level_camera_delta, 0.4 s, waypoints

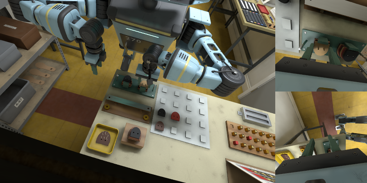R -123 540 462, 0 100 0, 23 0 97, 46. L 127 599 434, 2 100 0, -97 2 24, 48. Base. Camera 650, 13 84 53, 99 -15 0

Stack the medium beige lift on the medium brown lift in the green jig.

L500506500500500500492
